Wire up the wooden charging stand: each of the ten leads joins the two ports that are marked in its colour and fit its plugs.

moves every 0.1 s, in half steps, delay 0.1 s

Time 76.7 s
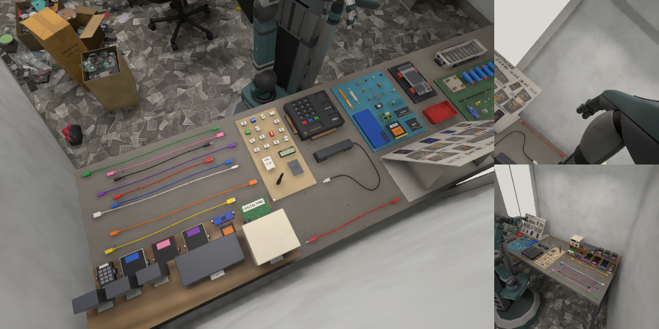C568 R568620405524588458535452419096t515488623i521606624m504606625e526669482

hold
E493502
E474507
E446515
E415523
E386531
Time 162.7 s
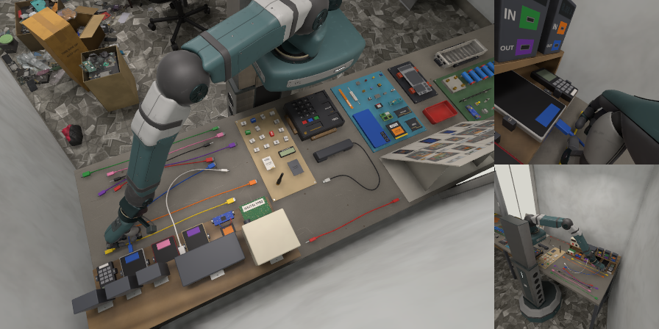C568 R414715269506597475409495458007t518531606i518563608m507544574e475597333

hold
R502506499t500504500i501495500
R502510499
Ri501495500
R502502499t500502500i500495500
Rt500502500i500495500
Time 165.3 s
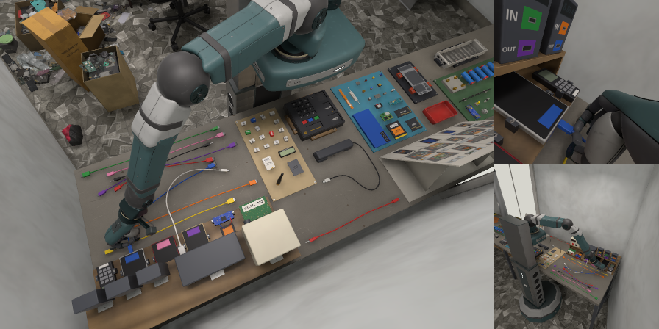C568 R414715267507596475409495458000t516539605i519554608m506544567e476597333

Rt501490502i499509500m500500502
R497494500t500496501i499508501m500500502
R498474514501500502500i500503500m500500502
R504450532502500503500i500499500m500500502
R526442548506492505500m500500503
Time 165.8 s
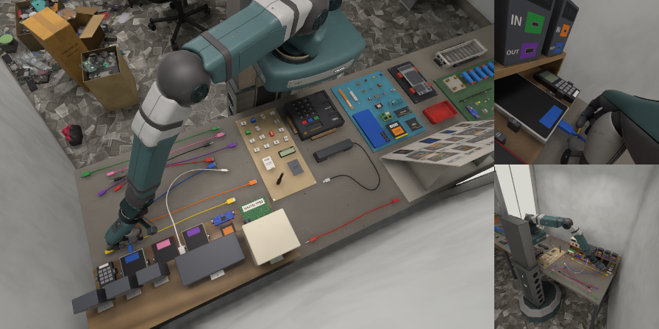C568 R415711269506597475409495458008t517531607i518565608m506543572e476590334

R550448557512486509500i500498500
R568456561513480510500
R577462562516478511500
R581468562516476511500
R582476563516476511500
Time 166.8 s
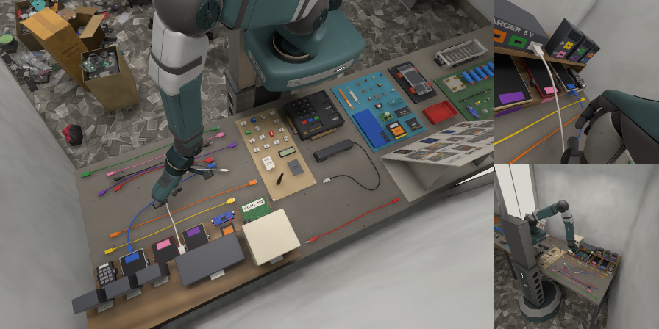C568 R452699305490599498433492426007t517531607i518563608m506543574e483562338

R581528564514474512500
R581528564514474512500
R581526564514474512500
R578526564514474512500
R574524562513476510500
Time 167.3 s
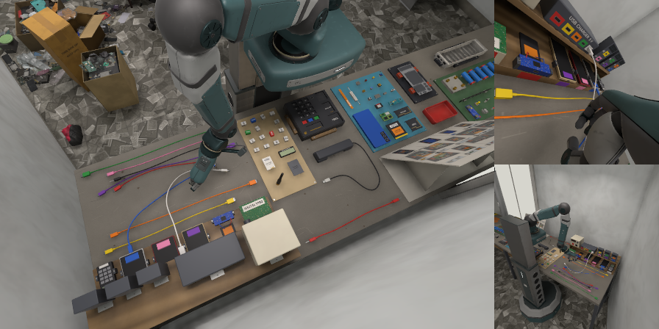C568 R473706323477597507454496411007t517531607i518563608m506543574e483570333

R564522552512478509500
R551518542509482508500
R528510524505490504500
R510504507
R500500500500500500500
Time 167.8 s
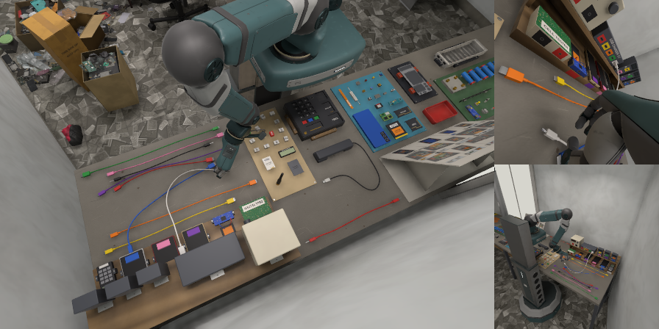C568 R486710334469594511469500405007t517531607i518563608m506543574e483579329

hold
hold
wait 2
R500512500502492506500t500499499i500501500
R500526500502486513500
R500534500503482518500
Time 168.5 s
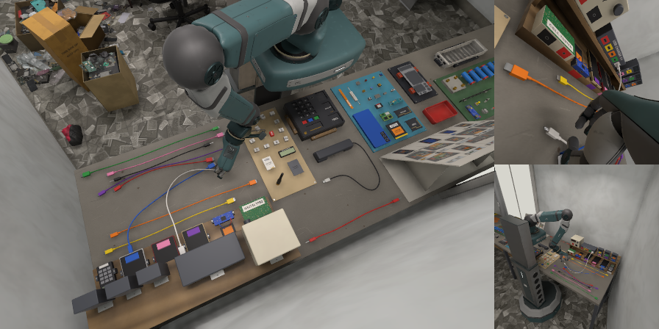C568 R485713334464593510474500404008t517530606i518564608m506543574e483583328

R502536499503480518500
R503534500503482518500
R502528499504486515500
R500522500503488510500
R500516500502492509500
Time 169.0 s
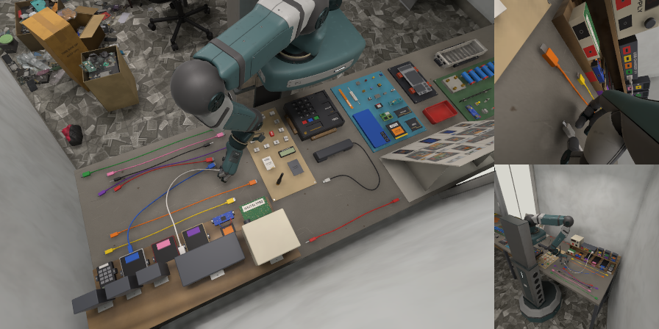C568 R485721333449586506488500401009t517530606i518564608m506543574e483596326

R503510500
hold
R500500500500500500500
hold
Rt500505500i500495500
R499500498
hold
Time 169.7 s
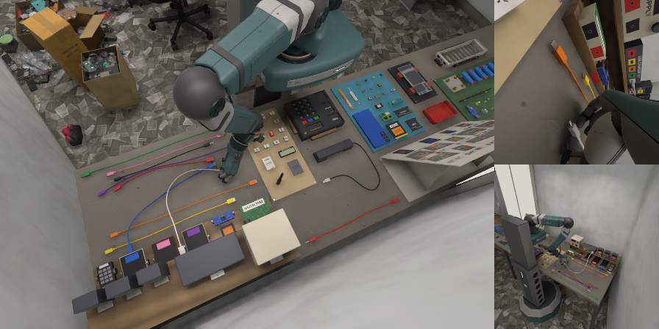C568 R485722333447585505490500400006t517532606i518562608m506543574e483598326

R499500498i500495500
Ri500495500
R498500501498510491500t500501500
R498500501497520480500t500498499i500499499
R498500501496524475500t501501498i501498498m500500498
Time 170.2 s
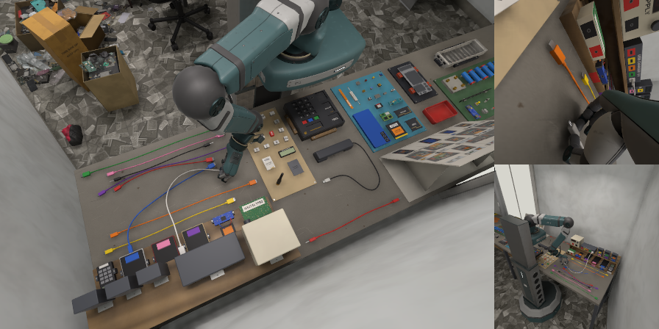C568 R485722333452587507485500401001t517535606i518557608m506543574e482596326

R500502500494526475500t501503498i501497498m500500497
R499500498492528476500t501502499i500499499m500500497
R497500500493528478500t500502500i500498500m500500497
R498500501492528479500t500501500m500500497
R498498501490530480500m500500497
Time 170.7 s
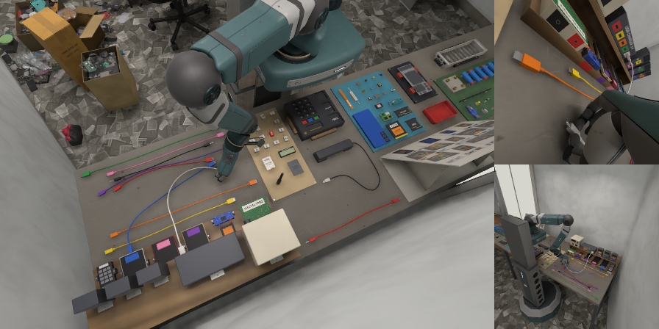C568 R485722333475596510461500408000t518535605i519557608m506544570e481590328

R498500501490530480500t500502500i500497499m500500497
R500500500488530481500
R500500500487530482500
R500500503487532482500
R500500503486532485500
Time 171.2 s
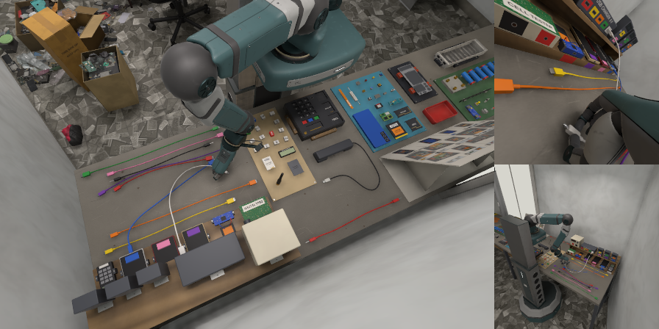C568 R486723333495600504436500423000t517535606i518556608m506544567e479589330

R498500501485530486500
R500500500485530486500
R501500502483530488500
R500502503483530488500
R500502503482530489500
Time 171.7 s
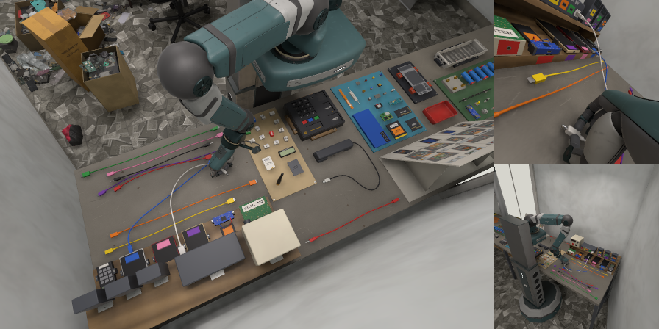C568 R487723333507599488417500445001t517534606i518556608m506544567e477591332

R500500503480530490500
R501500502477530490500
R500502500476528491500
R500502500477526492500
R500500503478524494500
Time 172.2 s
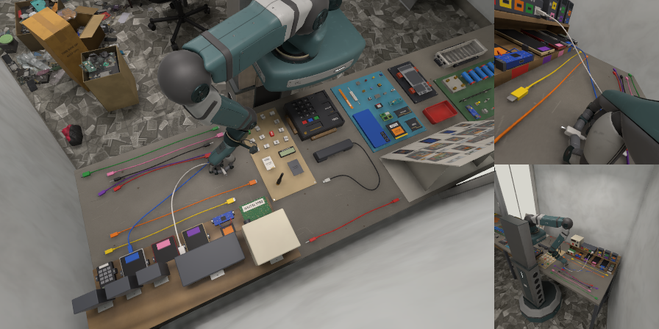C568 R487723332511593466405500470001t517534606i518556608m506544567e476598333

R500500503481520494500
R500500500494504499500
R500500500512488503500
R500500500519480506500
R500500500519480506500
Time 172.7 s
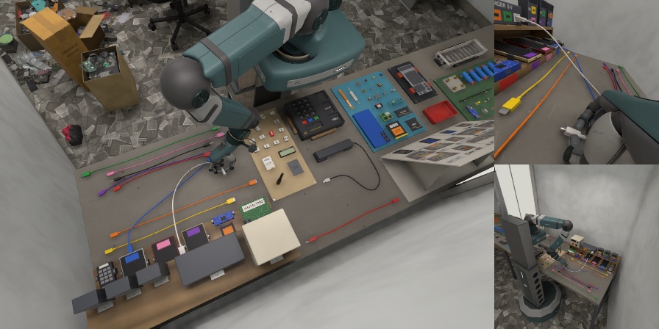C568 R487723332510592462403500474001t517534606i518556608m506544567e476598333

R500500500512488503500
hold
R500500500500500500500
hold
Rt501504498
Rt501507496i501494496
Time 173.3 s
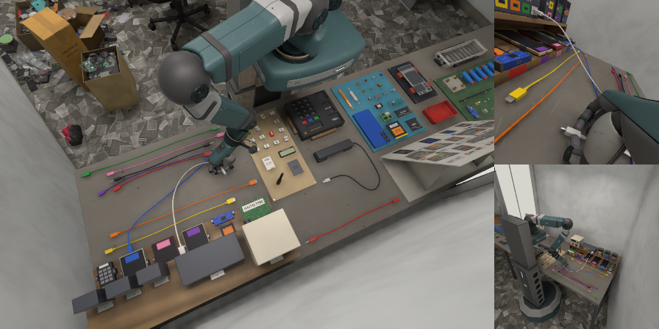C568 R487723333511595469406500467001t517534606i519556608m506544567e476596333

R499494498t502511494i502490494m500501499
R492472493m500501498
R480452487m500500497
R456454471500502503500m500500497
R432466453m500501498
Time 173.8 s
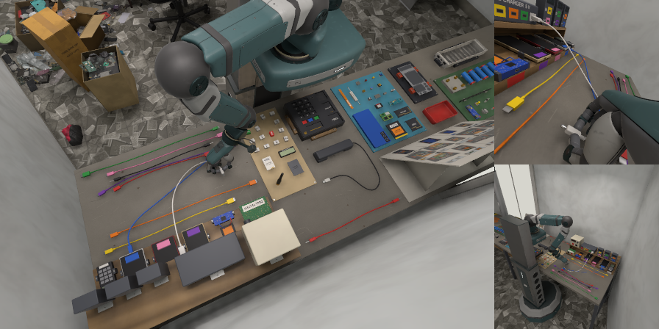C568 R483716330510595469405500467000t518535606i519556608m506544565e476586334

R419476446500502503500
R415482444500502503500
R414488442500502503500
R414490442501500504500t501512494i502489494
R412494443499500506500t502514493i503487492
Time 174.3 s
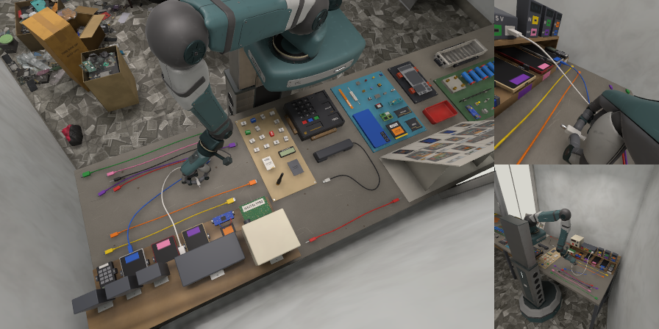C568 R461711315507595469405497469001t518535606i519556608m506545563e477575338

R412496443t502516491i503485490
R414498445500500503500t503518489i504483488
R414500445501500504500t503520487i505481486
R412500443499500506500t503522486i505479485
R412500443
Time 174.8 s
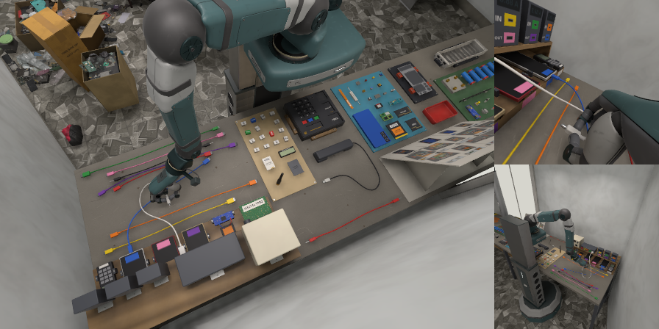C568 R437710299504595469405494469000t519535606i519556608m506545563e475578339

R415500444498500504500t502522485i505480485
R414498442498500504500
R412500443499500506500
R414502445
R414504445501500504500
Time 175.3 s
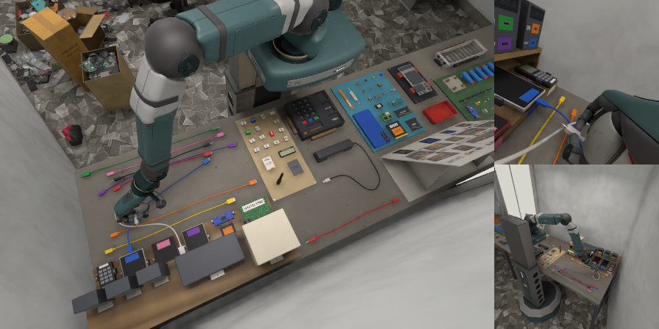C568 R414711283501595468406490469000t519535607i519556608m506545563e472589338

R415506444499498506500
R424510442
R437516440498498504500
R467518440500494503500
R496516448500494503500
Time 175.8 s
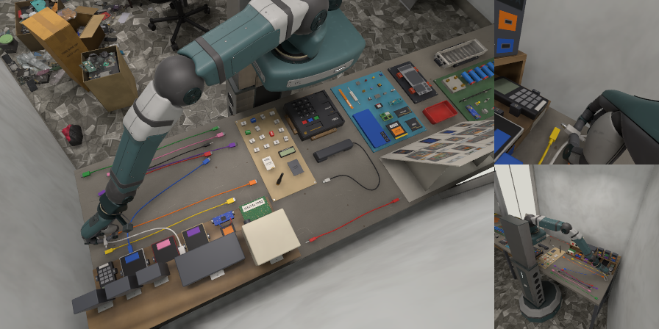C568 R394713266499595468406488467000t519535607i519556608m506545563e473612337

R506508468
R503504490498498501500t502521486i505481486m500500499
R500500500498500501500t501517489i504484489m500500498
Rt500513492i503488492
Rt500511494i502490494
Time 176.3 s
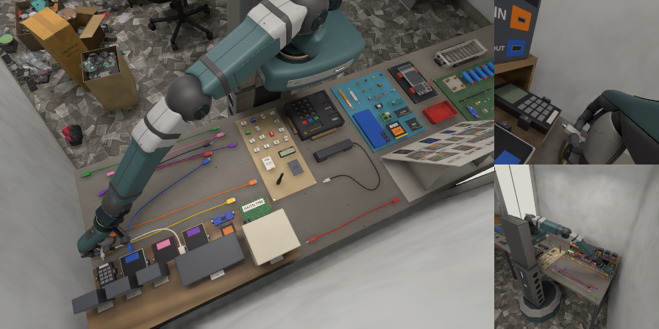C568 R395715261499595468407487464000t519535607i519556608m506545562e474616336

hold
R501502494504494502500m500500501
R502502489506490505500
R503502490506490505500
R501500492505492504500
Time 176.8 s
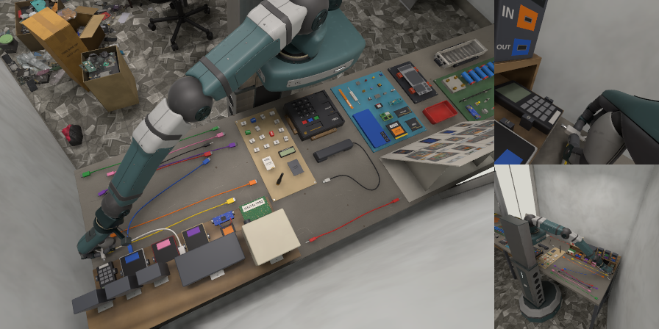C568 R395715259498596471409486460000t518535607i519556608m506545562e475619336

R502500493
R502500493
R504500495
R504500495
R502500493
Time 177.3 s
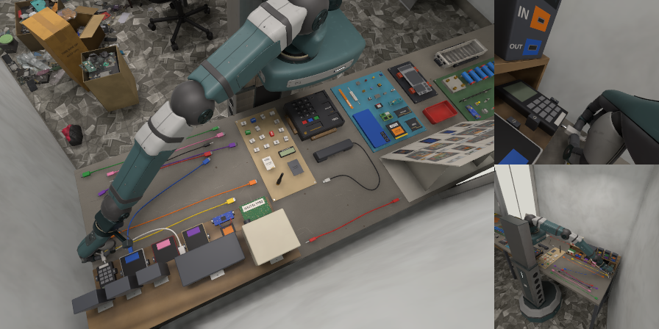C568 R395715258498596472411486457000t518535607i519556608m506545562e476620336

R502502493t501513493i503488492
R504502492t502515491i503486490
R504502492t503517489i504484488
Rt503519488i504482487
Rt504521486i505480485
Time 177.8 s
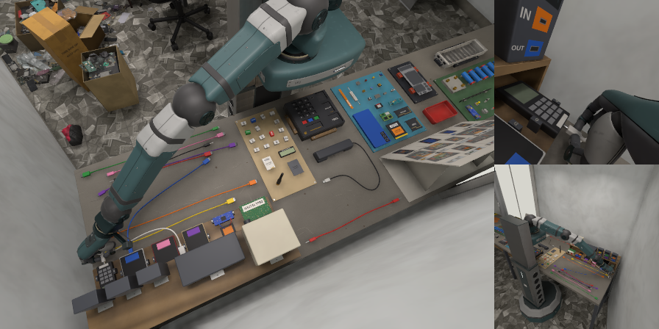C568 R395716257499596472411486457000t517535606i518556608m506545562e476623336

Rt504522485i505479484
R504498495
hold
R505498494500498500500
hold
R505500494
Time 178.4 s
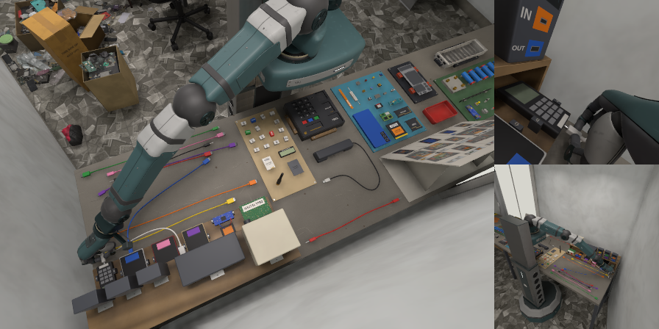C568 R396716256499596472411486457000t517536606i519555608m506545562e477623336

R500498497t504523485i505479484
hold
hold
hold
R502494496t502512494i503488493
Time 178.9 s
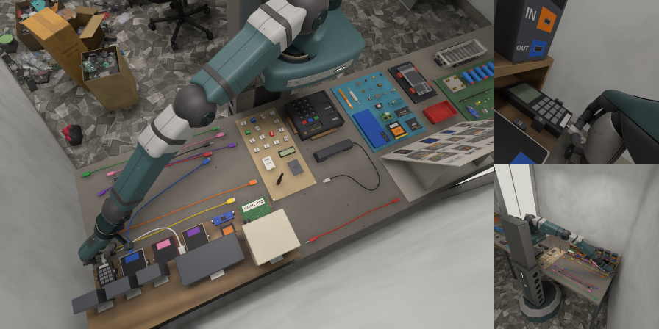C568 R396716256499596472411486457000t517537606i519555608m506545562e477623336

R503494498t500499500i500499500
Rt500498500i500502500
Rt501495501i500504499
R503494500t501496500i500504499
R498492504500500500500
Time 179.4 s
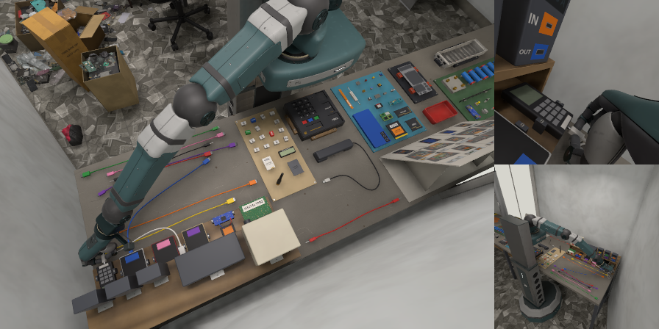C568 R397715256499596472411486457005t517533607i518560608m506545562e476621335

R494494512t500500499
R493498520501502502500t500501500i500502500m500499504
R490500523m500498507
R492502519501500502500i499501499m500499508
Rm500499507
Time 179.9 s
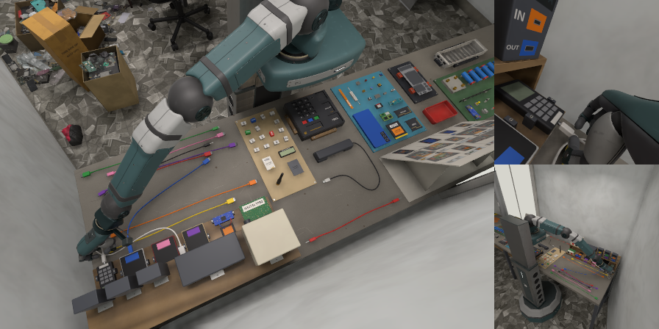C568 R395715260497596473411485458005t517532606i518562608m506543568e474617336

R498502504i500499500m500500505
R498500501500500500500m500500502
Rm500500502
Rt500504500i500495500
R504502502
Rt500504500i500495500
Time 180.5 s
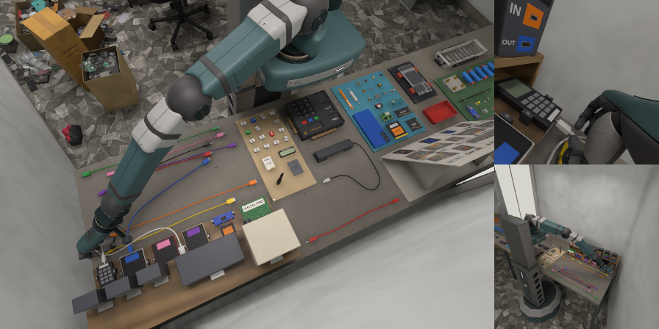C568 R394715261497596473411485458002t517534606i518560608m506543573e474617336

Ri501494500
R501500502
Rt500501500i501495499
Rt500502500i500499499
hold
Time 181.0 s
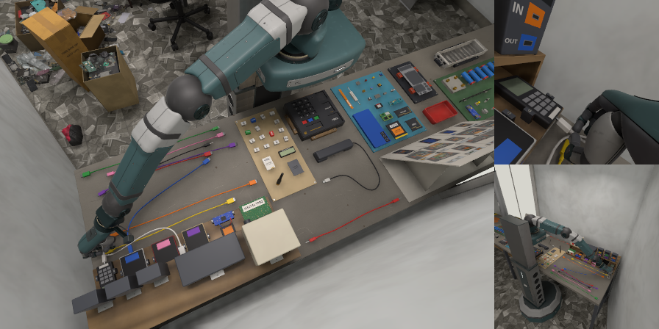C568 R395715261497596473411485458000t517537606i519553609m506543574e474616336

R500500500t501503498i501495498
R498500494i501495498m500500499
R498500491m500500498
R500500490t501504498i501495497
R503500488t501505498i501495497m500500498
